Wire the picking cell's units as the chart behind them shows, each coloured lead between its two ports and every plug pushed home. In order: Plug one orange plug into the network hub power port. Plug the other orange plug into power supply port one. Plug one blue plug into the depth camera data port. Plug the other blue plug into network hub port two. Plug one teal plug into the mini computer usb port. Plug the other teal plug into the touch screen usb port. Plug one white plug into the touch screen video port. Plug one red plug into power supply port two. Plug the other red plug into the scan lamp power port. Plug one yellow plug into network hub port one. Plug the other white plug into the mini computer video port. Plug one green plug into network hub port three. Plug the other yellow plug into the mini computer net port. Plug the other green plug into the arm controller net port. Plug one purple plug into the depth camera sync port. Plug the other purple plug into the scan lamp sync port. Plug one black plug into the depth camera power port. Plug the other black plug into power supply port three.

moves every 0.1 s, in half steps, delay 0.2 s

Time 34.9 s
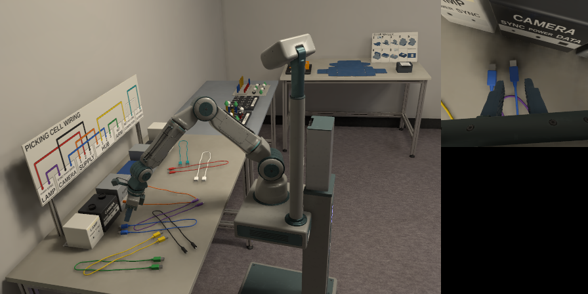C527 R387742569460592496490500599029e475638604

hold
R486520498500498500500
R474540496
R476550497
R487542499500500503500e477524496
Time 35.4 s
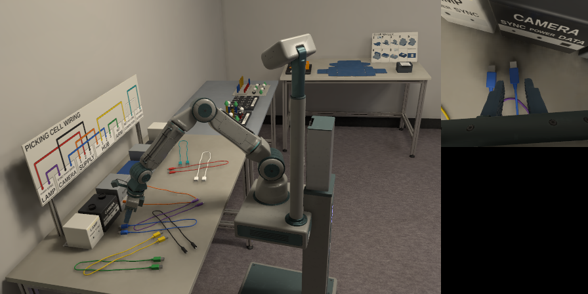C527 R385747569460592495489500599029e472642604

R496522499e487514499
Re497504500
R500500500
hold
R501500501500500500471
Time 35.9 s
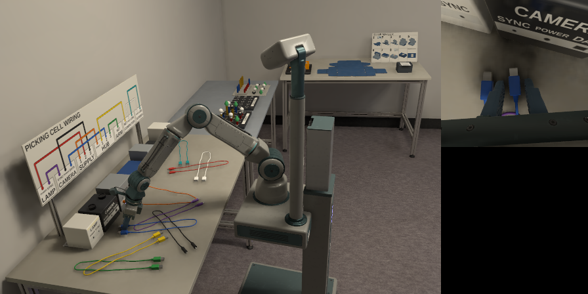C527 R383752568459591495489500599029e469645603

R500500500
hold
hold
R501494501
R503470503500502500500
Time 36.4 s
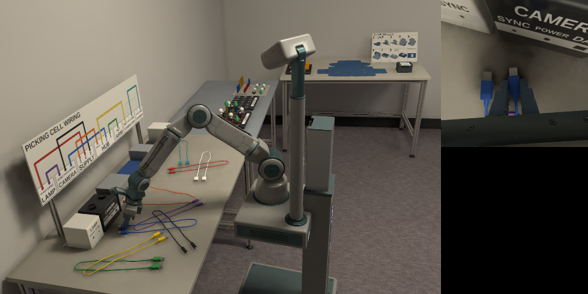C527 R383752568459591495489500599014e469645603

R509442508500508500500
R528424525500524503500
R548428545499538504500
R547458555500538506500
R526496558502532504500
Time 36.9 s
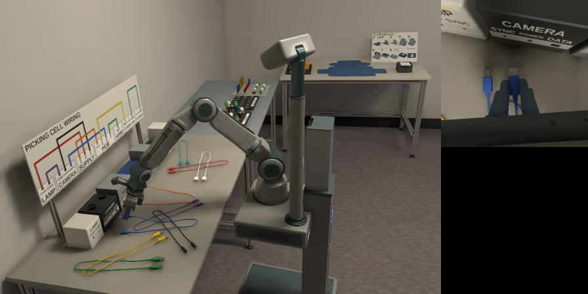C527 R387740572458591500501500600014e475638603

R481530545500524503500
R448542531500518503500
R439536521
R451518513
R474504509
